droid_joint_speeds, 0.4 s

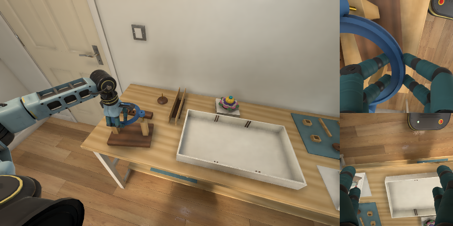R joints -32 83 60 131 -75 115 129, 308 -360 370, 0 0 -100, 0 100 0, 112, tips 19 -66 131, 19 66 131, -19 66 131, -19 -66 131. L joints 53 75 -58 104 -101 87 -142, 446 385 186, 3 1 -100, -98 -18 -3, 12, tips 19 14 130, 19 -15 131, -19 -14 130, -19 15 130. Torso joints 780. Base. Head 20 46. Camera 128 28 681, 65 24 -72, 34 -94 0

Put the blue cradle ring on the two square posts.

[0.00, 0.00, 0.00, 0.00, 0.00, 0.00, 0.00, 0.00, 0.000, 0.000, 0.000, 0.000, 0.000, 0.000, 0.000, 0.000, 0.000, 0.000, 0.000, 0.000, -0.02, 0.00, -0.01, 0.00, -0.01, -0.02, 0.00, 1.00, 0.001, 0.003, 0.003, 0.000, 0.000, 0.000, 0.000, 0.000, 0.000, 0.000, -0.002, 0.000, 0.000, 0.000, 0.000, 0.000, 0.00, 0.00]
